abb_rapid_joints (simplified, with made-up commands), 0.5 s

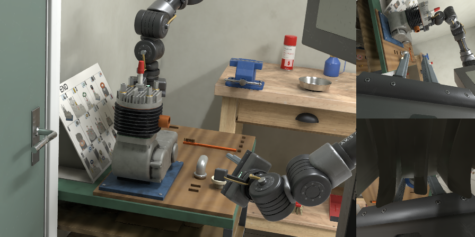R joints 85 28 -114 76 -63 1 67, 575 -282 983, 0 0 -100, 96 -30 0, 50. L joints 55 45 -98 64 5 67 -67, 536 224 1031, 1 -100 -9, -53 -8 84, 30. Torso joints 931. Base. Camera 1110 1360 1542, -35 -89 -31, -94 34 8
T_ROB_R: MoveAbsJ [84.7,28.4,-113.9,76.5,-63.5,1.4,66.6], v10, fine, tool0;
T_ROB_R: g_MoveTo 49.7;
T_ROB_L: MoveAbsJ [55.0,44.8,-98.0,64.4,5.5,66.8,-67.4], v10, fine, tool0;
T_ROB_L: g_MoveTo 29.8;
Set_torso [931.1];
Set_base [0.0,0.0,0.0];

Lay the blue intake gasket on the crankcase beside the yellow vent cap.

T_ROB_R: MoveAbsJ [84.2,28.1,-115.9,75.7,-60.7,1.8,66.4], v30, fine, tool0;
T_ROB_R: g_MoveTo 45.7;
T_ROB_L: MoveAbsJ [55.1,44.9,-98.0,64.7,5.4,66.7,-67.4], v10, fine, tool0;
Set_torso [930.1];
